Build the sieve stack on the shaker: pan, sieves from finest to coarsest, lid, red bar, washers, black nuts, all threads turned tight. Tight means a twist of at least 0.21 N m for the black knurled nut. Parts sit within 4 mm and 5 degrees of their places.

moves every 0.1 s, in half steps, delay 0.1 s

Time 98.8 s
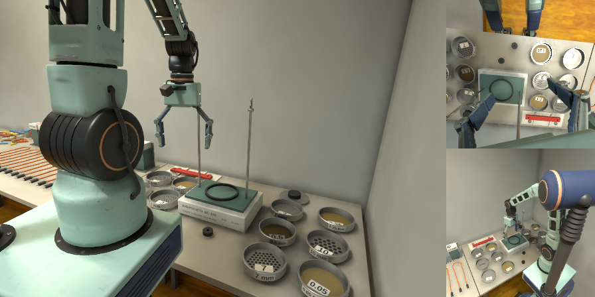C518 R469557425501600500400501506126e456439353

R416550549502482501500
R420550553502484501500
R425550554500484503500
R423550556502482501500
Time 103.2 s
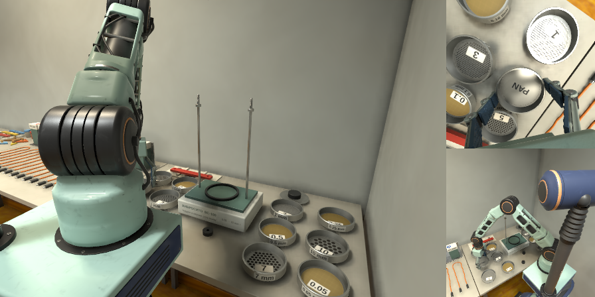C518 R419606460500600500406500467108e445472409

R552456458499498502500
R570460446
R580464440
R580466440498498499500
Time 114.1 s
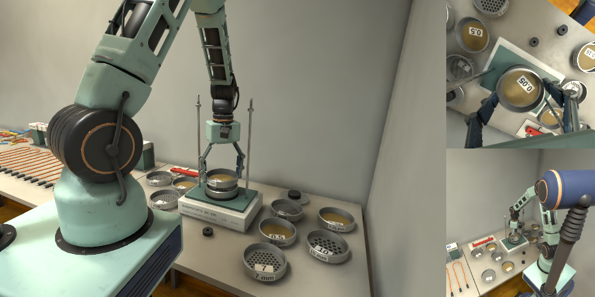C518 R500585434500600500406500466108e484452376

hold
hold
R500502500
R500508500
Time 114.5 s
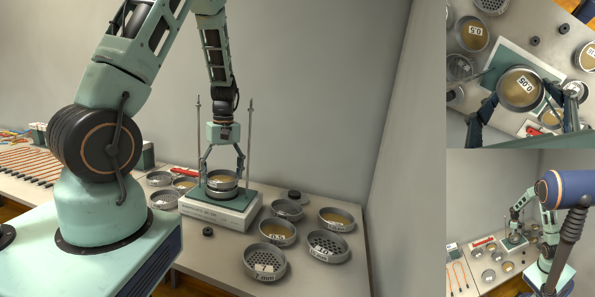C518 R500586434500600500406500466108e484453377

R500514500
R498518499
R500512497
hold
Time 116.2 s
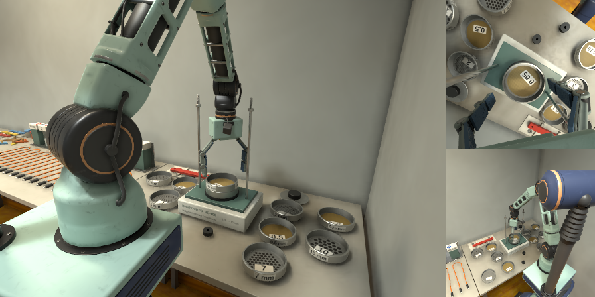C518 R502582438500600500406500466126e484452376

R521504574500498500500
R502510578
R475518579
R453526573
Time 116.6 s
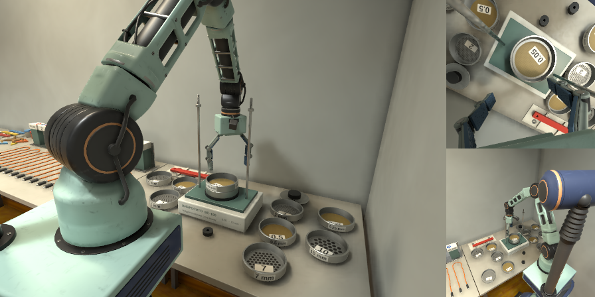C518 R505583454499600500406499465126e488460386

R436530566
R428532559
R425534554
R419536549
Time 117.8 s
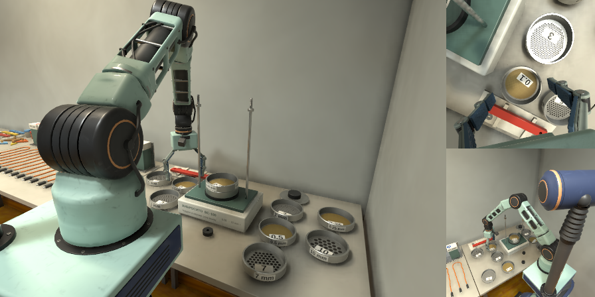C518 R463605475500600500406500466126e470476411

R500504500
hold
hold
hold
R502512501
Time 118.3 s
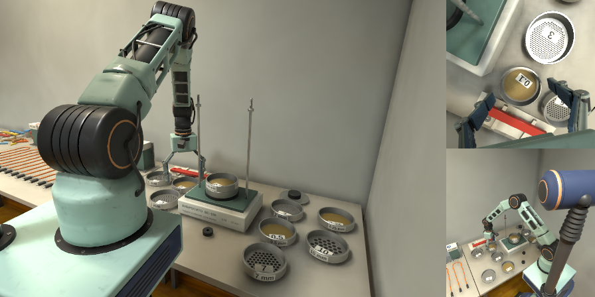C518 R463606475500600500406500466126e470477411

R504526501
R503530500
R500524500
R500512500
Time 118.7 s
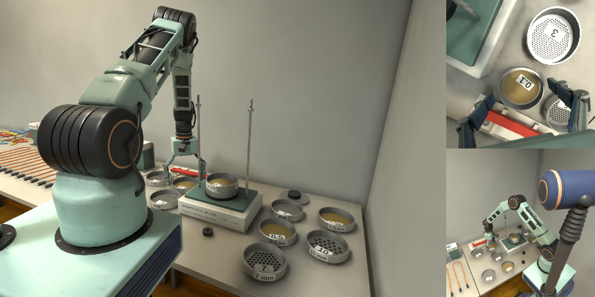C518 R463610475500600500406500466126e470480413

hold
R500500500
R500500500500500500469
hold
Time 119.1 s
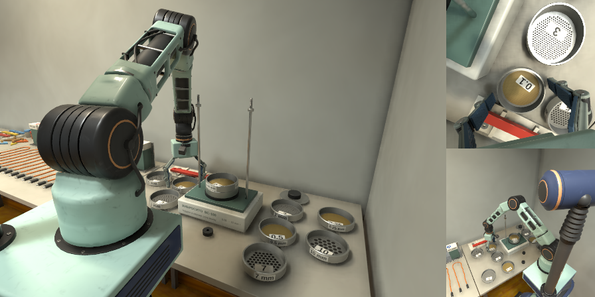C518 R463611475500600500406500466126e470481414

hold
hold
hold
hold
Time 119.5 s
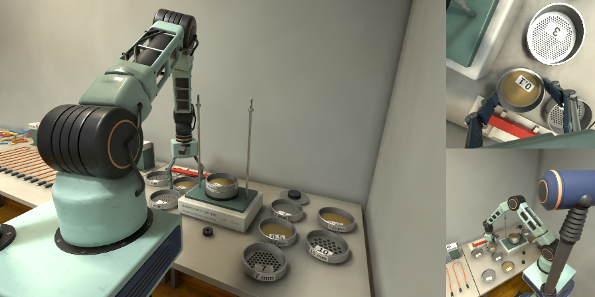C518 R463611475500600500406500466107e470481414

hold
hold
R500482500
R502460501
R509436505500494500500
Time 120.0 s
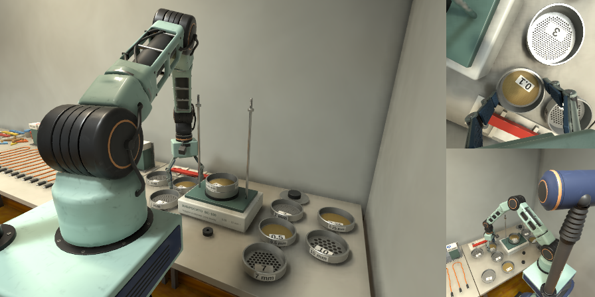C518 R463610475500600500406500466107e470480413

R519424508500488500500e519468472
R537422506500486500500
R557430498500486500500
R570444486499488502500
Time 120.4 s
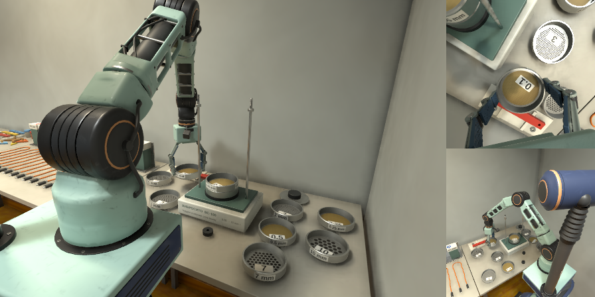C518 R468595476500600500409500459107e473473407

R580454474500492500500
R585460462500496500500
R583464452
R577470447
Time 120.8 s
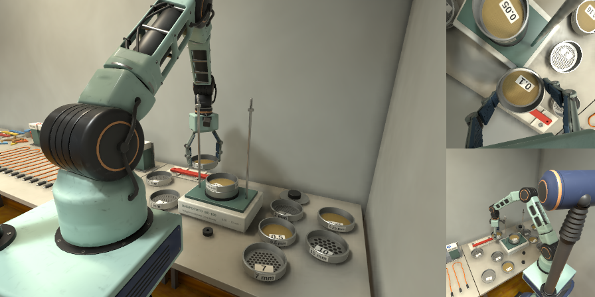C518 R485584471500600501412500453107e481466398

R574474442500504500500
R564480431500506500500
R549486421498508499500
R525492416498510499500
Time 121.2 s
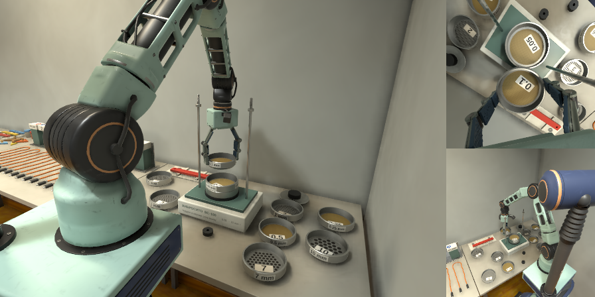C518 R501578457500600501411500455107e486459386

R503496416498512499500
R487498426497512500500
R478500442499510502500
R483510464499506502500
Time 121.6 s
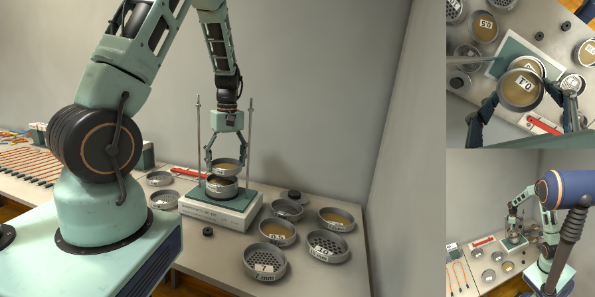C518 R502577439500600501407500462107e483452375

R492518482499504502500
R497514495
hold
hold
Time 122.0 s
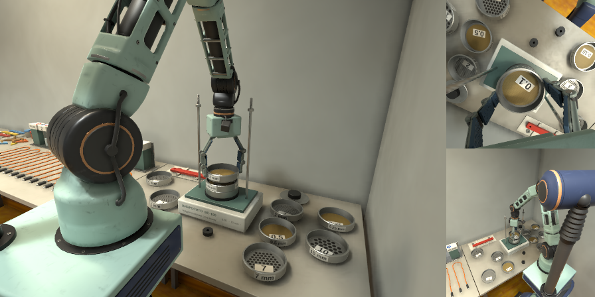C518 R500580434499600500406500466107e482450374

hold
R500502500
R500508500
R500514500
R500518500
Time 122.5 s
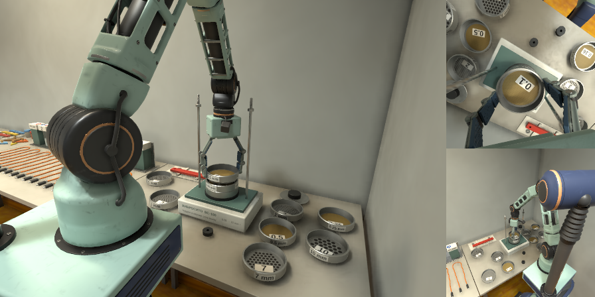C518 R500581434499600500406500466107e482451374

R500512500
R500504500
hold
R500500500500500500500
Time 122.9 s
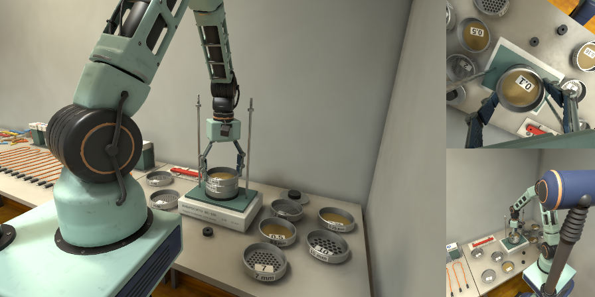C518 R500583434500600500406500466107e483452376

hold
R500502500500500500519
hold
hold
hold
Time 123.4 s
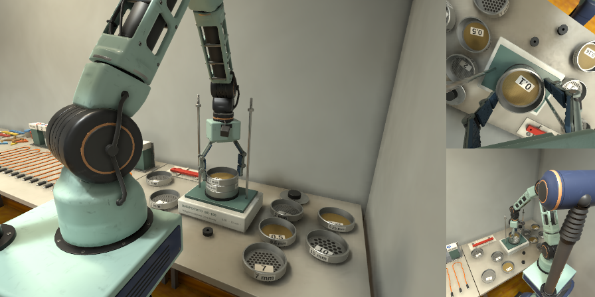C518 R500584434500600500406500466119e483452376

R500496500
R500480500
R498464499
R488464492
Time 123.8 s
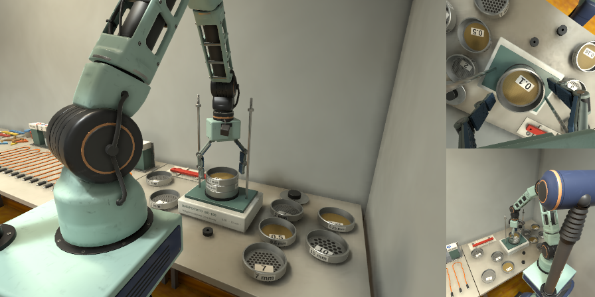C518 R500582434500600500406500466126e482451375

R476474482
R454486468
R431494457
R413498457
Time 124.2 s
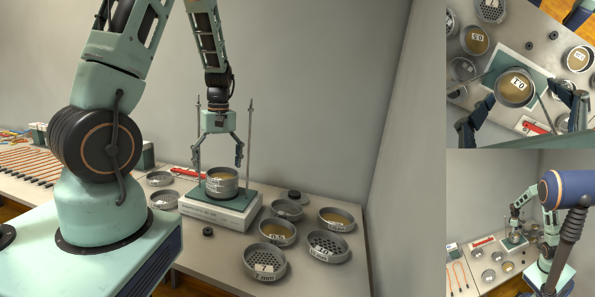C518 R494576430500600500406500466126e477447369

R405502461
R402512464
R405522469
R410538473
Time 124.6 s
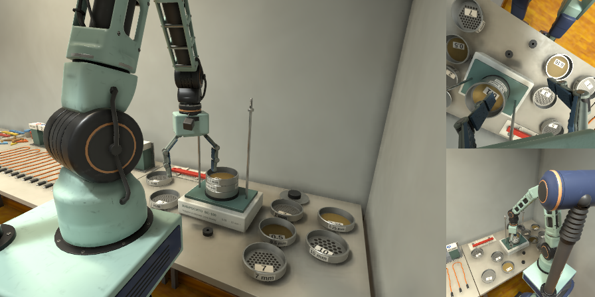C518 R474577421501600501406501466126e466442363

R413554476
R419562478
R423566479
R425566480
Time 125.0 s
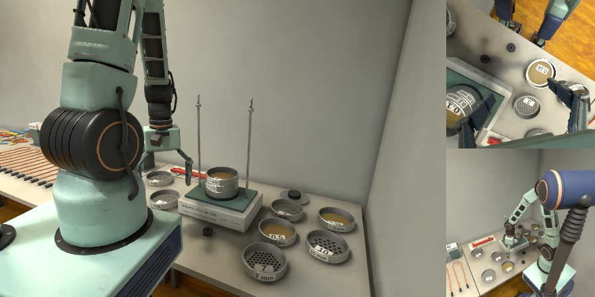C518 R455588416501600500406501466126e462444370

R432562481
R454556487500500500500
R478548492
R491530498
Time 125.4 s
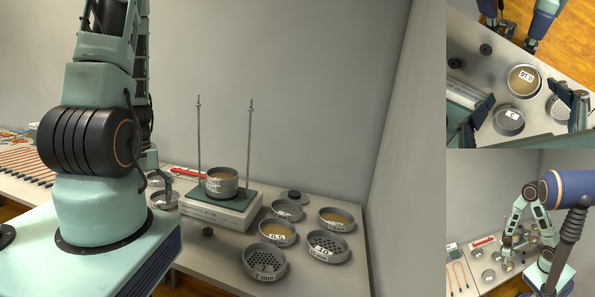C518 R441601412500600500406500466126e455450384

R497512500
R500504500
hold
hold
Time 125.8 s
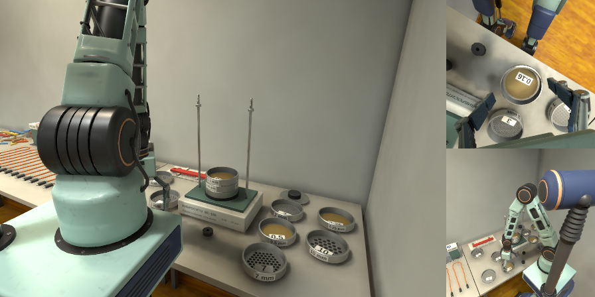C518 R440605411500600500406500466126e452452388

hold
R500512497
R498526496
R498530496
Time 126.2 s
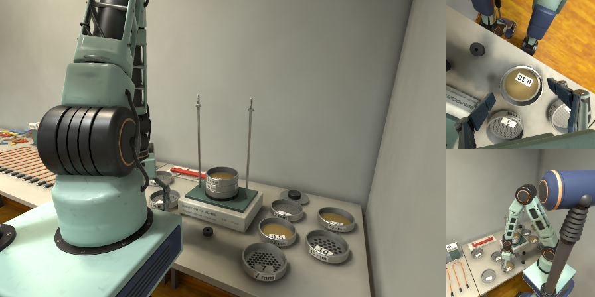C518 R440607411500600500406500466126e452453389

R500524500
R502514501
hold
hold
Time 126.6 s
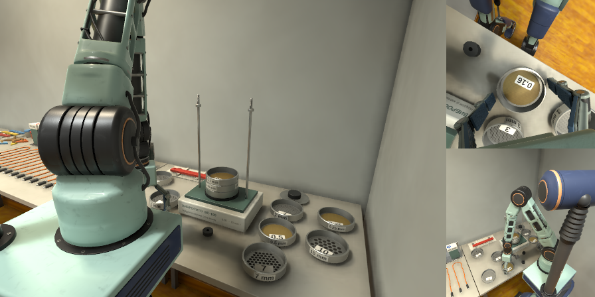C518 R440612411500600500406500466126e449457394

R498498499501500498469
hold
R500500500
hold
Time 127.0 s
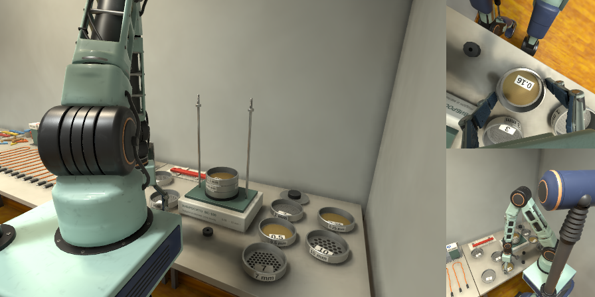C518 R440612411500600500406501466113e447456394

hold
hold
hold
hold
R500480500
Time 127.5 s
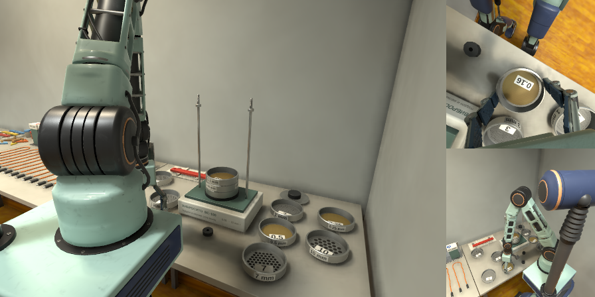C518 R440612411500600500406501466108e447456393

R502458501499500502500
R520444504
R541438511e568466439
R558432515
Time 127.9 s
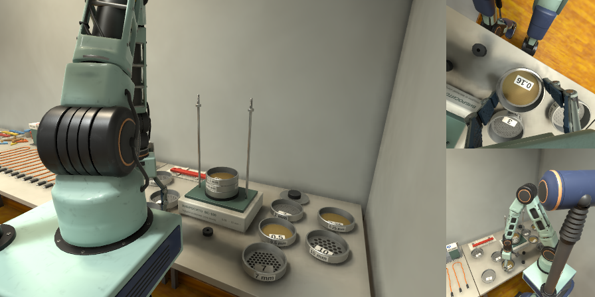C518 R442604411500600500406500466108e454451386

R571428521
R577430521
R581430522500500500500
R582432521
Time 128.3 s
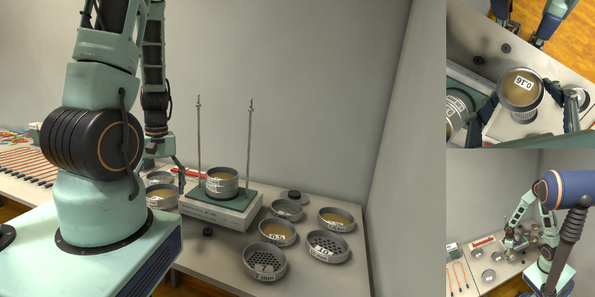C518 R456589415500600500406500466108e465444370

R585434523500500500500
R590446527
R595460531
R597476541
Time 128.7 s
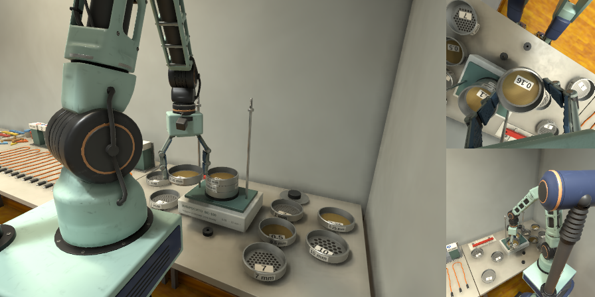C518 R475575420500600500406500466108e467442361

R592490547
R579498546
R561502542
R536512528
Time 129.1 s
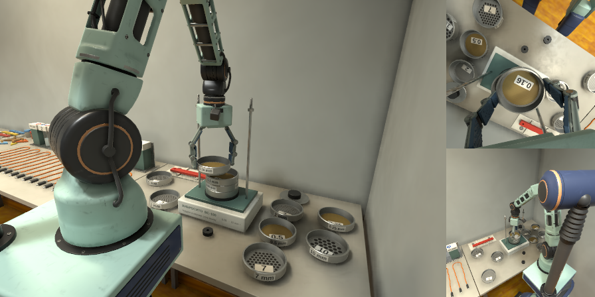C518 R495571430499600499406499466108e477446366

R517520514
R505514507
hold
R500500500
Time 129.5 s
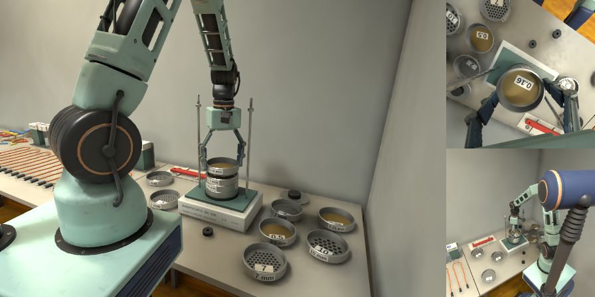C518 R500574434500600500406500466108e481449370

hold
hold
R500502500
R500508500
R500514500
